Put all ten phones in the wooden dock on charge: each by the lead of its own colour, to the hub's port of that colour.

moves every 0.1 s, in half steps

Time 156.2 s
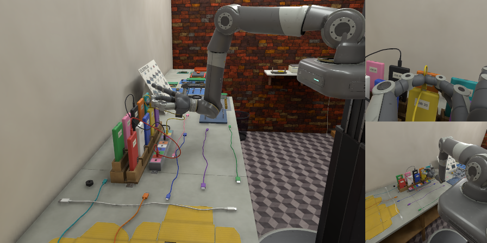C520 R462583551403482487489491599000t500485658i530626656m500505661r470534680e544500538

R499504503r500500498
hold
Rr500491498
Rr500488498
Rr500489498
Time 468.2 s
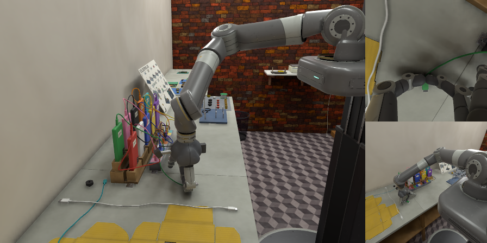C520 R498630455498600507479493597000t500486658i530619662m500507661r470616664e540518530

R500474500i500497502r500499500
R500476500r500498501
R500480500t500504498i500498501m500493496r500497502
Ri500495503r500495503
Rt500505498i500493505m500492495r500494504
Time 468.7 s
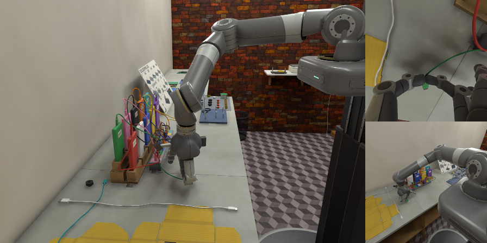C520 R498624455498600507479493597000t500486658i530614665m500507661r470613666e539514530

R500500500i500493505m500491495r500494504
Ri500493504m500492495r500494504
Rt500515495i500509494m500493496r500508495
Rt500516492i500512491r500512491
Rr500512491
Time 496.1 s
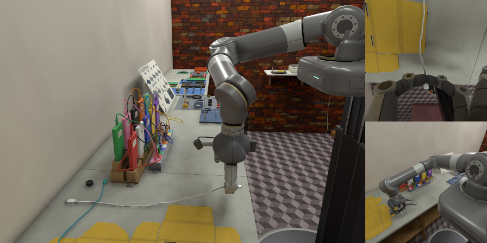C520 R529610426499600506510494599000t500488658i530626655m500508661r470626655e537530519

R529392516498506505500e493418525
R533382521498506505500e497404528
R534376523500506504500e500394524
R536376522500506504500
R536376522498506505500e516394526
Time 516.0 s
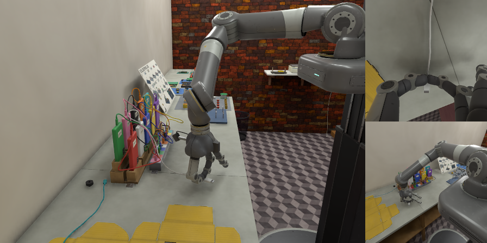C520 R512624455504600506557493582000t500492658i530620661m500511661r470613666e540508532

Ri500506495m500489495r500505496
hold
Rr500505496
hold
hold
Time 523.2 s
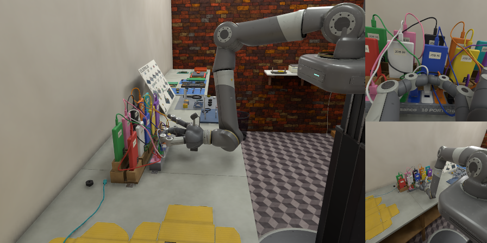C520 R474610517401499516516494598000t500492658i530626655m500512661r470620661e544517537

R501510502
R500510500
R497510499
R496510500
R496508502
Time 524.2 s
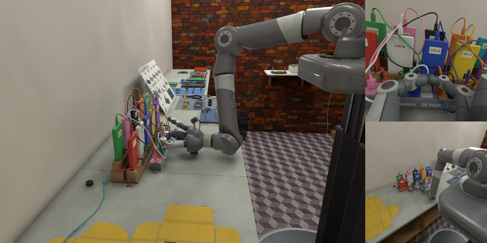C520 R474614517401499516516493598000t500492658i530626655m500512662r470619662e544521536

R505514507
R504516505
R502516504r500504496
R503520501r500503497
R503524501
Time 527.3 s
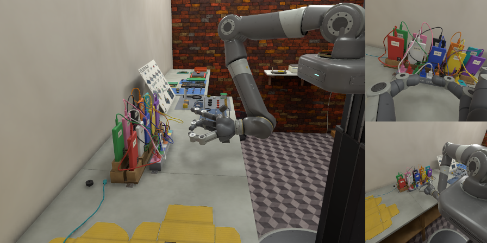C520 R504602505402515510506480598024t500475658i530625657m500522660r470625657e546508543

R493492407537482456500e439388389
R488494401543484453500e452384373
R488496396546484454500
R485494389547486458500
R479494385548488460500
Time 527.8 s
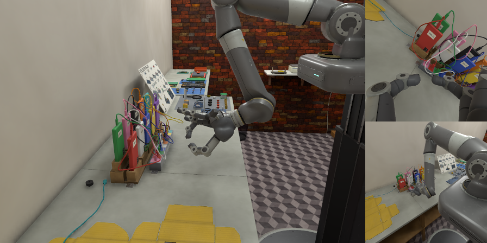C520 R501602478414550509477446581024t500475658i530625657m500522660r470625657e534478506

R475496387548488464500
R470496385547486469500e515450369
R462496386544482470500e518468394
R452496394540478472500e514482422
R446496406536474472500e511492450
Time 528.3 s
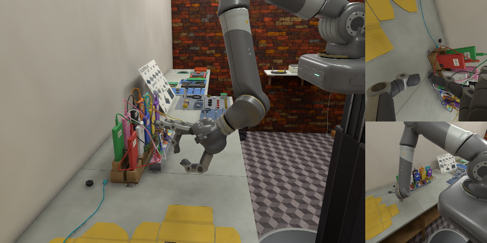C520 R492602447429566523448428547024t500475658i530625657m500522660r470625657e537466473

R444498422529470472500e505498476
R442496436523468473500e501500493
R443496453519468472500e499502507
R445496463517468473500e496506515
R446498471517466473500e491512519
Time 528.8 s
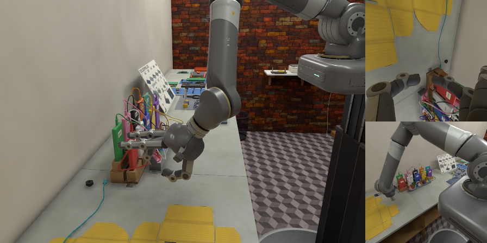C520 R476601430441578520422439512024t500475658i530625657m500522660r470625657e538467470

R448498476517466473500
R450498480516466476500
R450498480518466475500e479548533
R447498484521464473500e473572542
R445500489524464474500e474586531
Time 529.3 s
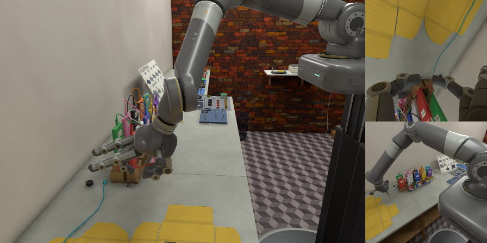C520 R463601424457588519411462476024t500475658i530625657m500522660r470625657e533478477

R440502491525462476500e481584502
R437506496526462476500e490578472
R432516514523468482500
R429530533515476489500
R429542552509486496500
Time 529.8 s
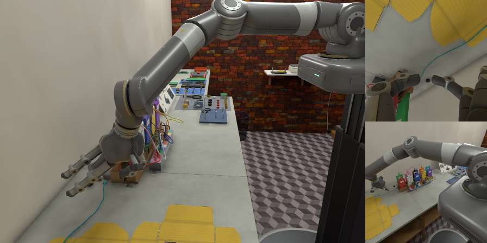C520 R445605427469591526418489444024t500475658i530625657m500522660r470625657e530501472

R430550561
R442552553
R458550540
R476538521
R490524507
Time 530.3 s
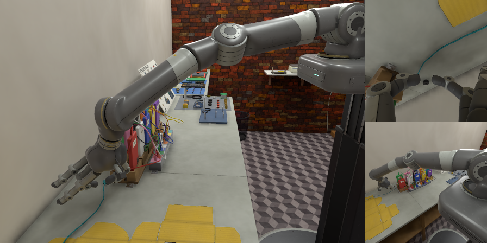C520 R432618439470591527419490442024t500475658i530625657m500522660r470625657e531518468

R496510500
hold
hold
hold
R500500500
hold
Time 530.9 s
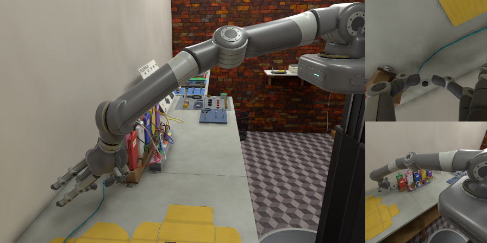C520 R432620439468591527419489442024t500475658i530625657m500522660r470625657e532519468

R499504503
R500512504
R501524508
R501534513
R501538513
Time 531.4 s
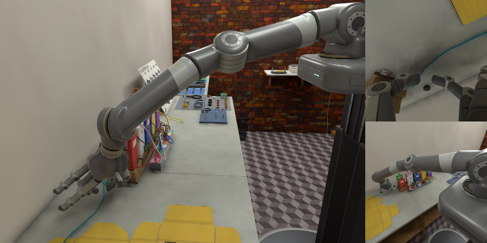C520 R432626441468591527419489442024t500475658i530625657m500522660r470625657e532523467

R501532508
R501524502499498503500
R500516500
R501510502500500500500
R500510500
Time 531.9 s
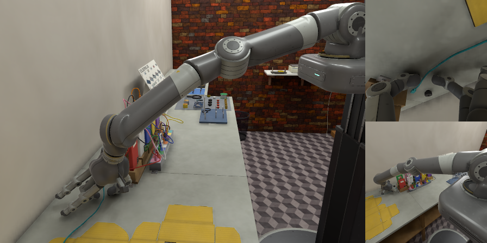C520 R432630442468591527420489441023t500476657i530625657m500522660r470625657e534527466

hold
hold
Rt500503502m500495500
hold
Rt500503501m500494499
Rt500503501m500494500
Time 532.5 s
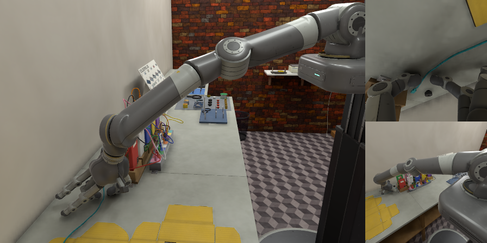C520 R432630442468591527420489441016t500479657i530625657m500518660r470625657e534528466

Rm500495500
Rt500502501m500495500
Rt500503501m500495500
Rt500503501m500495500
Rt500503501m500495500
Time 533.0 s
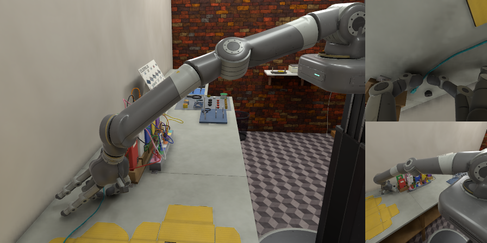C520 R432630442468591527420489441005t500482657i530625657m500511660r470625657e534528466

Rt500503501m500496500
Rt500504501
hold
Rt500504501m500495500
Rt500504501
hold
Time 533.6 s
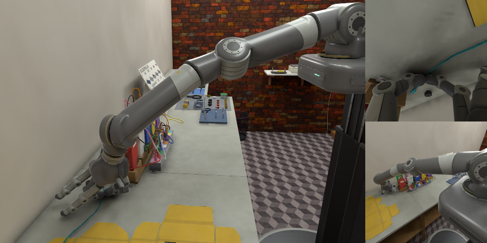C520 R432630442468591527420489441000t500487658i530625657m500506661r470625657e534527466

Rt500504500
Rt500505500
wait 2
Rt500505500
R500506500
R500502500t500500499m500497498
R501496497t500505496i500498501m500489493r500497502
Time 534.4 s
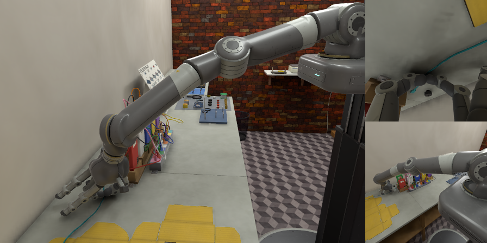C520 R432630442468591527420489441000t500489659i530625657m500507663r470625657e533527466

R503486492t500510493i500495504m500480487r500493506
R507478482t500515490i500493506m500474481r500493506
R513476468i500492506m500475482r500492506
R517480458t500514491i500492506r500492506
R517482453t500506497i500492506m500492493r500492506
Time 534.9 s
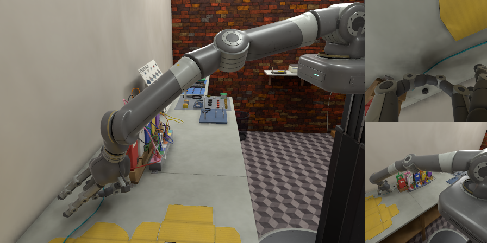C520 R435625434467591527420489441000t500489657i530614665m500506661r470614666e533522466

R516484461i500492505r500492505
R512490473m500490493r500495503
R506496484t500510494i500492505m500484488r500492505
R502498495t500506496i500492505m500488492r500492505
Rt500502498i500492505m500494495r500492505
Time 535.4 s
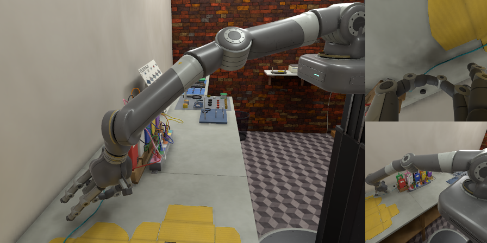C520 R437623428468591527420489441000t500490657i530603672m500507661r470603673e533520463

R501500502t500499500i500491504m500499498r500491504
Ri500497501r500498501
R499500503t500498500i500501499m500500499r500503498
R495500509499498498500t500494500i500513493m500505499r500514492
R493502518498496496500t500489501i500520488m500511500r500522486
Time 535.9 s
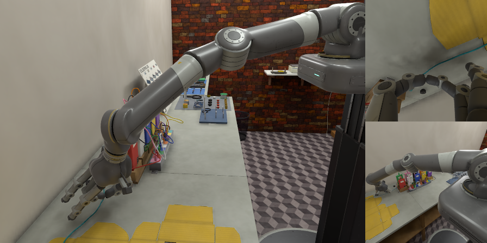C520 R437623430468591526420489441001t500486657i530604671m500510660r470605671e533520463

R490506528498496494500t500488500m500513500r500522484
R488508533499496494500t500492501i500515488r500514489
R486506534499494494500t500496500i500510492m500504500r500506494
R486506534499494494500t500499500r500503497
R486506534499496494500r500503497
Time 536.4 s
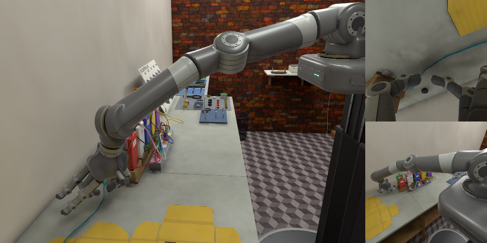C520 R433625439473593524423494437021t500477657i530625657m500521660r470619662e533523466

R491512525498496494500t500501500m500499500r500503497
R495516513r500503497
R496520506r500503497
R498522501m500499500
R500520500r500505496
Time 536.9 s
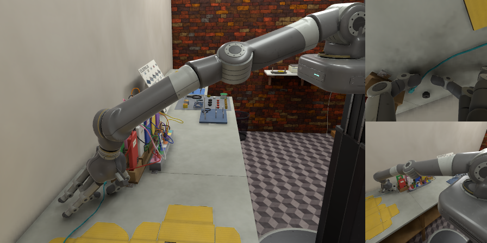C520 R432630441474594523423494436019t500478657i530625657m500520660r470615665e535530462

R501516502
R501510502e517526469
Rt500500501r500505496
Rt500500502r500505496
R500506500
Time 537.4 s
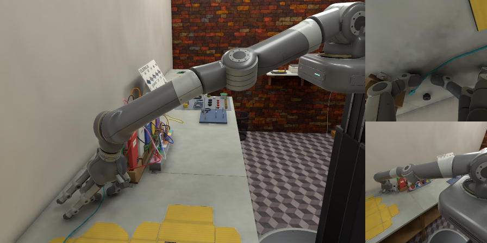C520 R432631442474594523423495436017t500479656i530625657m500520660r470623658e538534457

hold
Rt500499503r500502498
Rt500503502m500495500r500502498
R500508500t500503501e495496513
R500510500t500504501m500495500r500502498e491492519
R500510500m500495500e494496511
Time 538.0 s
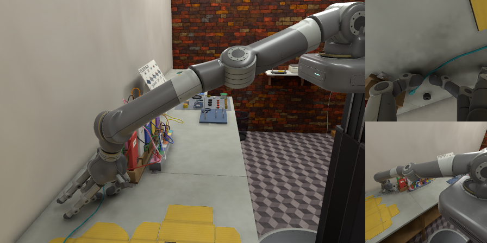C520 R433631442474594523424495436010t500482657i530625657m500515660r470622659e537533460

Rm500495500e500502504
Rt500502501m500495500
R502510499500500500500t500503501m500495500
Rm500495500
Rt500503501m500495500
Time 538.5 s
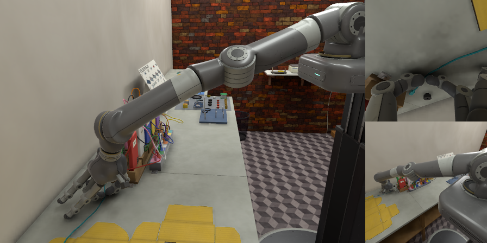C520 R433631442474594523424495436001t500485657i530625657m500509660r470622659e537533460

Rt500503501m500495500
Rt500503501m500495500
Rt500503501
R499508498t500504501
R498504496t500501500m500497499
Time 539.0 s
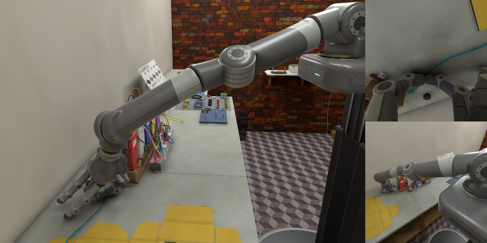C520 R433630442474594523424495436000t500487658i530625657m500505661r470622659e537533459

R498498496t500506497i500497502m500489493r500499500
R498494496t500511493i500493506m500481487r500496503
R498486501t500514491i500492507m500477483r500493506
R499480503t500512493i500492506m500481487r500493505
R500482500t500508495i500492506m500486491r500494505
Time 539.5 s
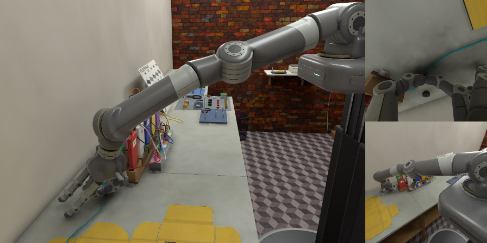C520 R432628442474594523424495436000t500487658i530617663m500505661r470614666e535529463

R500490500t500507496i500492506m500488493
Ri500492505r500493504
Ri500492505r500494504
Rr500494503
Ri500493504r500495503
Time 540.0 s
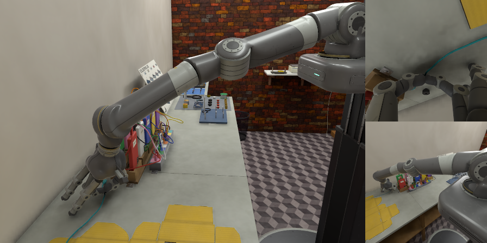C520 R432627442474594523424495436000t500487658i530606671m500505661r470605672e534528465

R501500497i500494503r500497501
R503498492499502498500i500494503r500496502
R506496484497506499500i500496502
R509496470498510501500i500496502r500496502
R512494462497512499500i500496502
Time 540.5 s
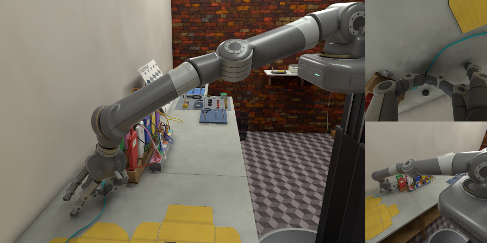C520 R433626438475594523421494439000t500487658i530598675m500505661r470599675e536529460

R520494456495516498500t500508495i500497501m500486491
R526492458492520497500t500507496m500488492r500498501e498488494
R530496463488524497500t500508495i500498500m500486491e481472528
R536498472485526496500t500509495m500484490
R544498475482526493500t500511494m500482488r500499500
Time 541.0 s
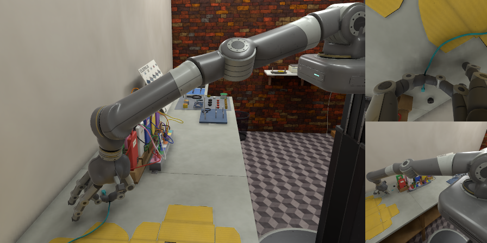C520 R441625427482597518410491457000t500487658i530594676m500505661r470596676e535526459

R547498482479528492500t500512493m500480486
R548498486479528492500t500514491m500478484r500499500
R548500486480528493500t500515491m500477483
R547504484482524493500
R545506487486520493500
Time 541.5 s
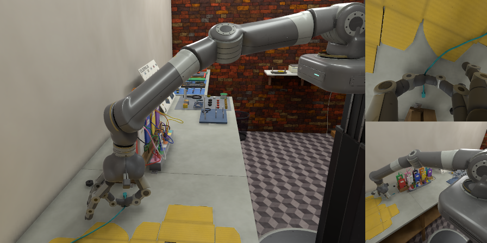C520 R454625422490599504402491483000t500488658i530594676m500505661r470595676e530517477

R540510491489514494500t500514491r500499500
R534512494492508497500t500511493i500499501m500481487
R527512497t500509494m500484489r500498501
R522512495t500507496m500487492
R514510498499500498500
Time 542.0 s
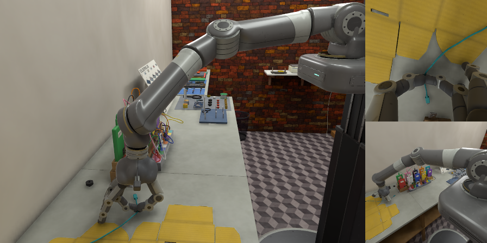C520 R463628420493600499401493490000t500487658i530594677m500505661r470593677e529514483

R508506499r500501500
R504504500t500509495i500499500m500485490
Rt500511493m500482488
Rt500512492m500480486
Rt500513491m500478484
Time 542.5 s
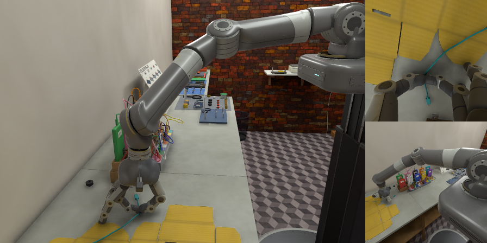C520 R464629420493600499401493491000t500487658i530597675m500505661r470595677e529514484

Rt500513492i500499501m500479485r500501499
Rt500507494i500505498m500488490r500506497
Rt500499498i500517491m500503496r500519489
Rt500494500i500523485m500511499r500526483
Rt500493500i500523484m500513499r500523484
Ri500512490m500510501
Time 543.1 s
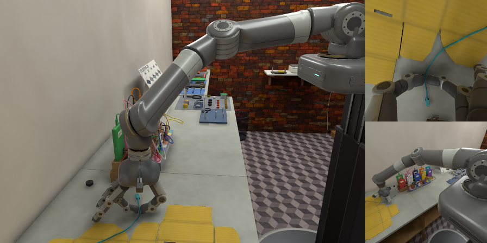C520 R464629420493600499401493490005t500484657i530618662m500513660r470618662e529515484

Rt500497500i500507494m500504500r500507494
Rt500499500
hold
R500498500
R500496500
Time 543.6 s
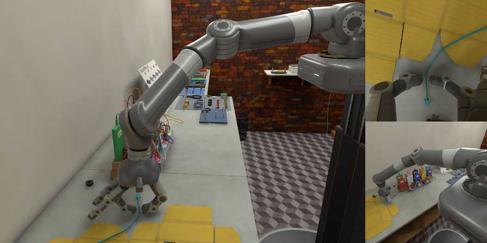C520 R464629419494600499401493490013t500481658i530625656m500517660r470624657e529515484

R500490500
R499482503
R498474510500498500500
R494470522500494500500
R489474540500488500500
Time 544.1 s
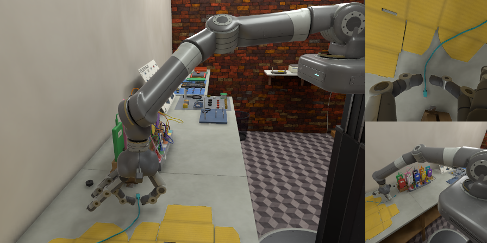C520 R463623423493600499401493487013t500481658i530625656m500517660r470624657e529511487

R486482554502484499500
R487486560502482499500
R487488556500484500500
R490492542499488498500
R493496525501492497500
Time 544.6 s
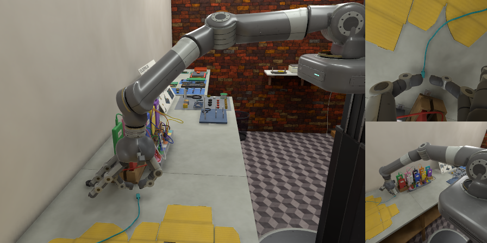C520 R460620437494600498404494473013t500481658i530625656m500517660r470625657e529509498

R496500511
R499500503
hold
hold
R503510497
